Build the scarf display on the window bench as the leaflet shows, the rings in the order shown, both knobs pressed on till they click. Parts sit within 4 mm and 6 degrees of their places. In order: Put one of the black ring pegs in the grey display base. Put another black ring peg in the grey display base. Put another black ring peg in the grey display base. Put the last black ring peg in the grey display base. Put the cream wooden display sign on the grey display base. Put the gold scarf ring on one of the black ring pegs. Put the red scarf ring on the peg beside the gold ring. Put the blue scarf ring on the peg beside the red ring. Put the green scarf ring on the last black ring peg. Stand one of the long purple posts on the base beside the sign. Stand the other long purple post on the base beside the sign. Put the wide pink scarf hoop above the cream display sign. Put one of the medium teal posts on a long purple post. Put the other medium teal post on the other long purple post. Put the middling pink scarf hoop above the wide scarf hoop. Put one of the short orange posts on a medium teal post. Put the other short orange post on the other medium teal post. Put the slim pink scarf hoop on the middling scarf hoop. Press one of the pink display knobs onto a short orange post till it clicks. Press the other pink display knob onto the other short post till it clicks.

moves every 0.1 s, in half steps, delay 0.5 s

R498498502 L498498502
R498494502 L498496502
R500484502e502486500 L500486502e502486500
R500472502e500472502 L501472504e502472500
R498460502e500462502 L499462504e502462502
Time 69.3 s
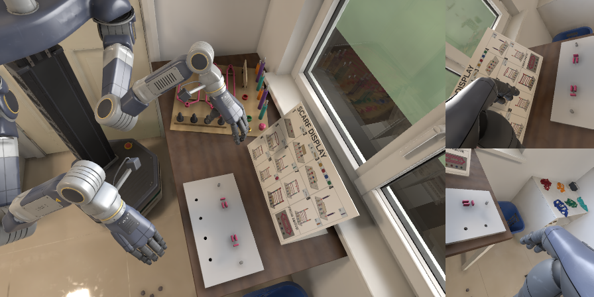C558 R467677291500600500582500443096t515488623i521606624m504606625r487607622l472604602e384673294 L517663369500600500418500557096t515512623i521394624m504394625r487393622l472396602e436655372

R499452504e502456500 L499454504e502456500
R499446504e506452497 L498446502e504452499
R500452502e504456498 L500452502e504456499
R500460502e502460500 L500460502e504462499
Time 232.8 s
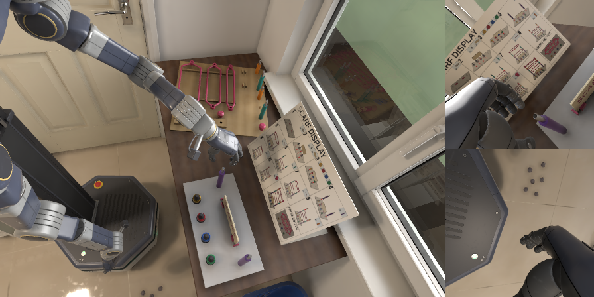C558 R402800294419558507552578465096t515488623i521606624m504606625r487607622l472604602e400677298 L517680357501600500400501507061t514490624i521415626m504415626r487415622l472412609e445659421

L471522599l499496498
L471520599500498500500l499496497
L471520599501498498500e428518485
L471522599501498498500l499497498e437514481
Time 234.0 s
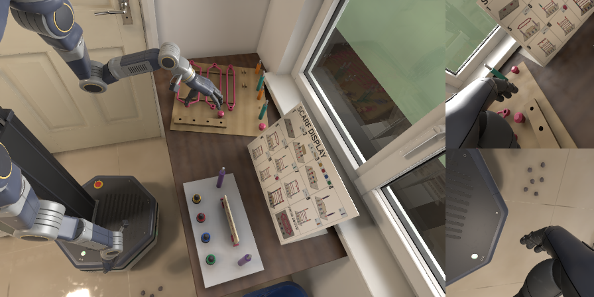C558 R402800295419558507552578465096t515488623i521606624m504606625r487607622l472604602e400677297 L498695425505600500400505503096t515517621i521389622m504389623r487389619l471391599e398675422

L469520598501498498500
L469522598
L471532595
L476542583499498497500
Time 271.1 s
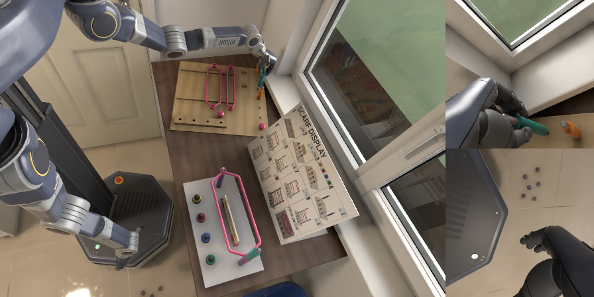C558 R415800298420558517547578458096t515488623i521606624m504606625r487607622l472604602e414677302 L568696479500600500408500461012t515468624i521442626m504440626r488447622l473445609e467648450

L472464398499524502500e492510494
L470470398500524500500e494514489
Re501500498 L471476396499524502500
L469480395499524502500
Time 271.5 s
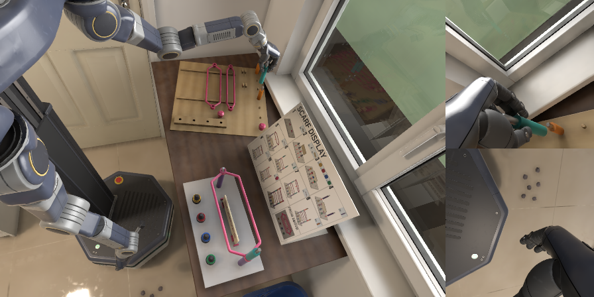C558 R415800298420558517547578458096t515488623i521606624m504606625r487607622l472604602e414677302 L564682466501600501404501473012t515468624i521442626m504441626r488447622l473445609e464651449

L469482395500524500500
L469484395500524500500
L471482396499524502500
L471482396499522502500e517500486
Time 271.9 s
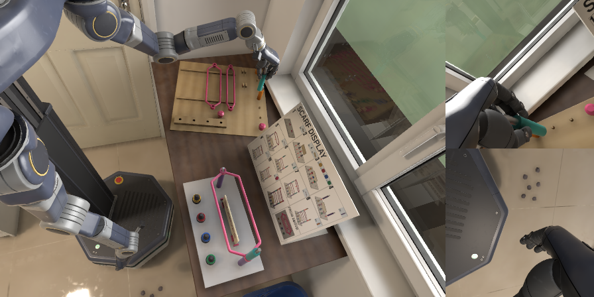C558 R415800298420558517547578458096t515488623i521606624m504606625r487607622l472604602e414677302 L558673444502600502400502490012t516468624i521442625m503441625r488447622l473445609e461655447

Re500500500 L470484398500522500500t500489497i500506498e517498486
L470482398500522500500t500492498i500505498m501505498e521496481
L471482396500520500500e527494479
L471482400500518500500
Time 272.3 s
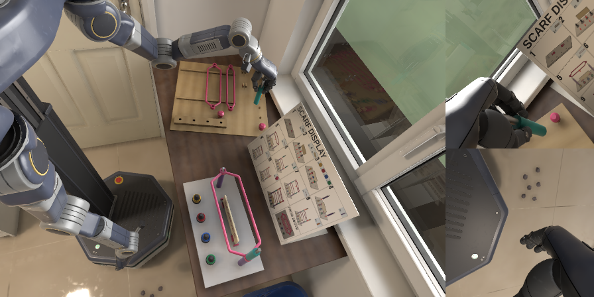C558 R415800298420558518547578458096t515488623i521606624m504606625r487607622l472604602e414677302 L552670421502600502400501509012t516468624i521442625m503441625r488447622l473445609e461658443

L474486415500516500500
L479488432500512500500
L488492462
L494496489
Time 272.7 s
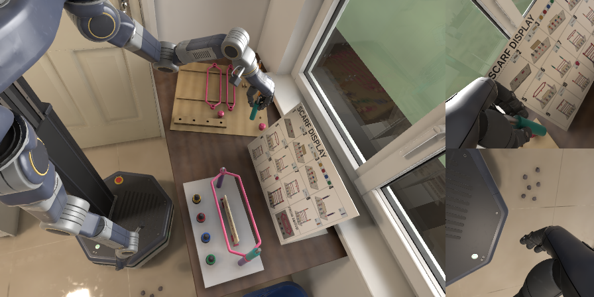C558 R415800298420558517547578458096t515488623i521606624m504606625r487607622l472604602e414677302 L545665395502600502404501528012t515469624i521442625m504441626r488447622l473445609e467657438

L497498501497500501500
hold
hold
hold
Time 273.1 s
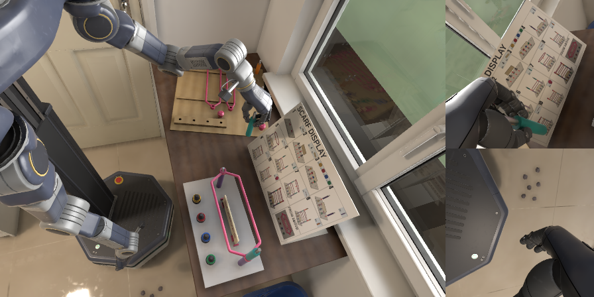C558 R415800298420558518547578458096t515488623i521606624m504606625r487607622l472604602e414677302 L541663379502600502407501537012t515469624i521442625m504441626r488447622l473445609e471656434

hold
B496498500
B485494500
B473490499
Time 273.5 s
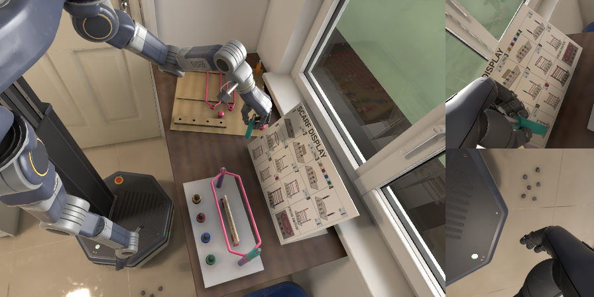C558 R415800298420558518547578458096t515488623i521606624m504606625r487607622l472604602e414677302 L540663378501600501407501537012t515469624i521442625m504441626r488447622l473445609e471656433

B468489499
B474491499
B488496500
hold
hold
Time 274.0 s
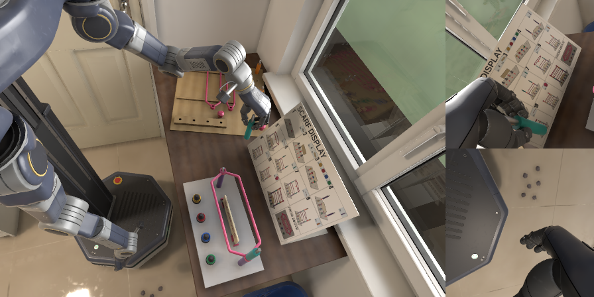C558 R411800297420557517547578458096t515488623i521606624m504606625r487607622l472604602e408677300 L537663377501600501407500537012t515469624i521442625m504441626r488447622l473445609e465656432

hold
hold
L486492496
L493496497501500498500
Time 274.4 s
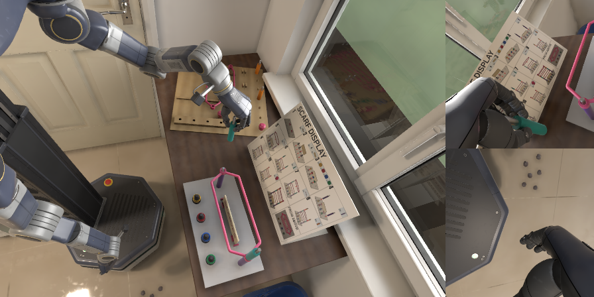C558 R400800294421559518548577458096t515488623i521606624m504606625r487607622l472604602e400677298 L524661373502600501407502538012t515469624i521442625m504441626r488447622l473445609e458656429

hold
L502502501
hold
L495496496
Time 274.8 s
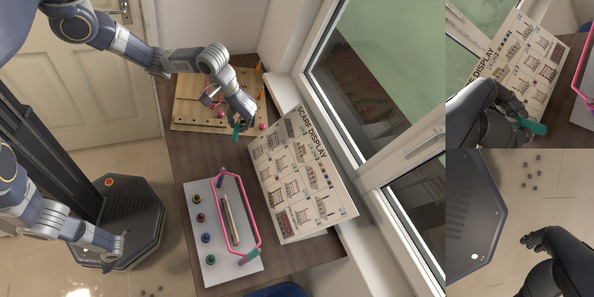C558 R403800295420558518547578458096t515488623i521606624m504606625r487607622l472604602e401677298 L528663374501600501407500538012t515469624i521442625m504441626r488447622l473445609e458656430

L489492476500504500500t501490497i500504499
L484486452500510500500
L479482432500516500500
L475484417500520500500
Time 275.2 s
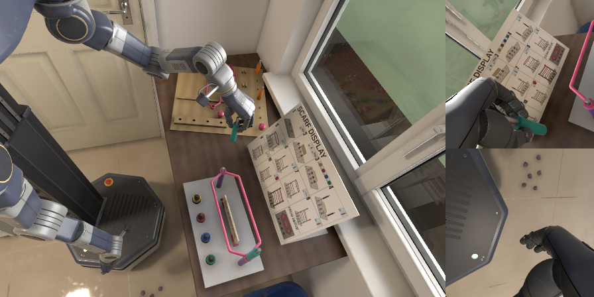C558 R402800295420558518547578458096t515488623i521606624m504606625r487607622l472604602e401677298 L527663373502600501407501538012t515469624i521442625m504441626r488447622l473445609e458656430

L474496415501520498500
L476510424501518498500
L483528453500512500500e502504486
L492538483
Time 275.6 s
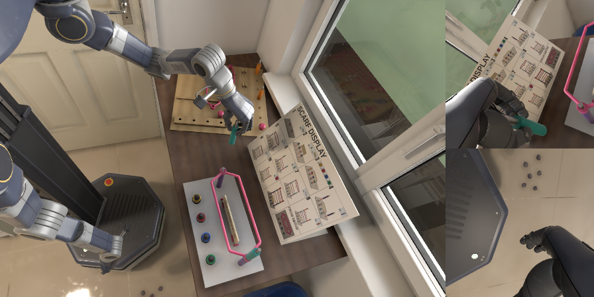C558 R402800295420558518547578458096t515488623i521606624m504606625r487607622l472604602e401677298 L525661366502600501409501543012t516468624i522442625m504441626r488447622l473445609e462654426

L496526498500502500500
hold
hold
hold
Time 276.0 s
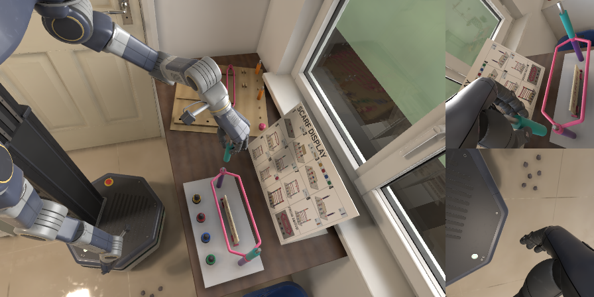C558 R402800295420558518547578458096t515488623i521606624m504606625r487607622l472604602e401677298 L520661350502600502416501554012t516468624i522442625m504441626r488447622l473445609e466653420

hold
hold
L498500504
hold
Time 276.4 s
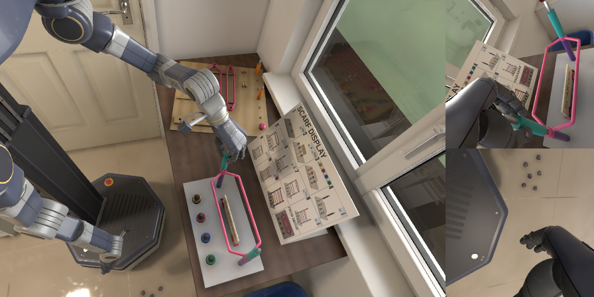C558 R402800295420558518547578458096t515488623i521606624m504606625r487607622l472604602e401677299 L520666348502600502417501556012t516468624i522442625m504441626r488447622l473445609e464655420

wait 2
L498500499497500501500
L500502500497500503500
L500504500
L500506500
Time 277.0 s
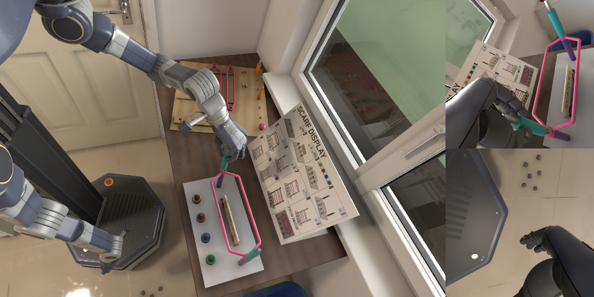C558 R402800295420558518547578458096t515488623i521606624m504606625r487607622l472604602e401677299 L520666348502600502417501556012t516468624i522442625m504441626r488447622l473445609e464655420

L498508499
L497510501
L497510501
L497508501
L498508499
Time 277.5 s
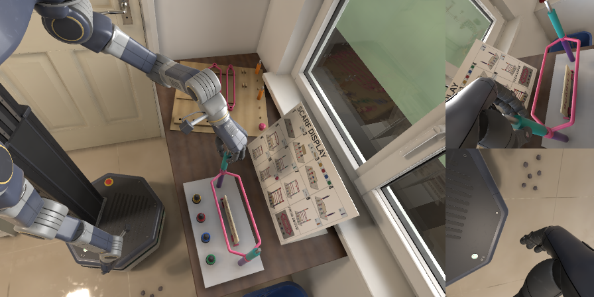C558 R402800295420558518547578458096t515488623i521606624m504606625r487607622l472604602e401677299 L520667348501600500417500556012t516468624i522442625m504441626r488447622l473445609e463655420

L498508499
L497510501
L497510501
L498506499
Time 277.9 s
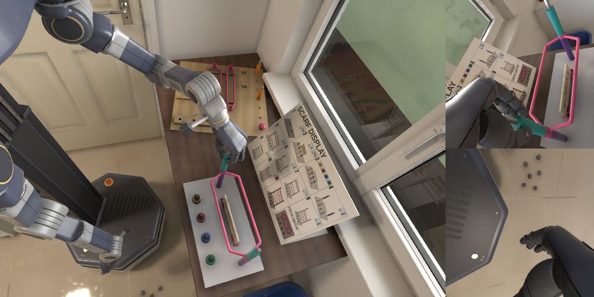C558 R402800295420558518547578458096t515488623i521606624m504606625r487607622l472604602e401677299 L520669348501600500417500556012t516468624i522442625m504441626r488447622l473445609e462657420

hold
Lt499490497i499506498
Lt499489497m500506497
Lt500487496i499507497
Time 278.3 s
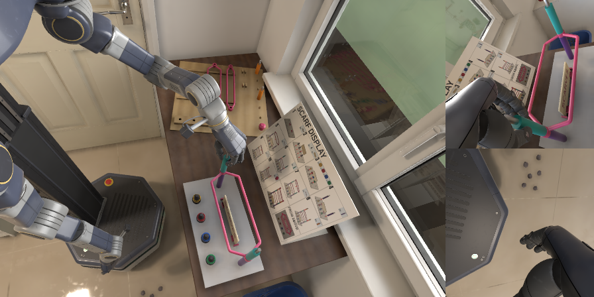C558 R402800295420558518547578458096t515488623i521606624m504606625r487607622l472604602e401677299 L520672348501600500417500556012t516468624i522442625m504441626r488447622l473445609e461658420

Lt500493499i500503499m500503499
Lt501500500i501500500m501500500
Lt500502500i500498500m500498500r500498500l500498500
Lt500503500i500497500m500497500r500497500l500497500
Lt500503500i500496500m500496500r500495500l500495500
Lt500506500i500491500m500492500r500489500l499490500
L497498501t499504500l500488500
Lr500491500l500490500
Lr500494500
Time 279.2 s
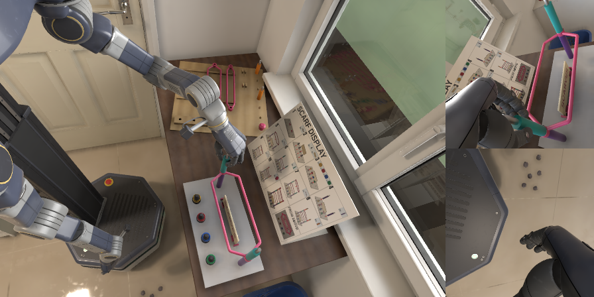C558 R402800295420558518547578458096t515488623i521606624m504606625r487607622l472604602e401677299 L520672348501600500417500556014t516470624i522441625m504440626r488447622l473445609e461658420

hold
L497486501
L497464501
L498450499
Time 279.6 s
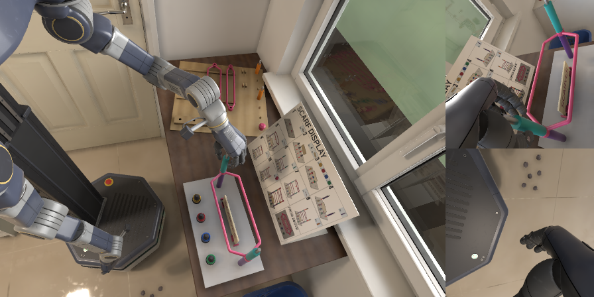C558 R402800295420558518547578458096t515488623i521606624m504606625r487607622l472604602e401677299 L520673348501600500417500556029t516475624i522432625m504432625r488436622l472432609e460658420

L498446499
L499444502
L499444502e530466500
L498458499
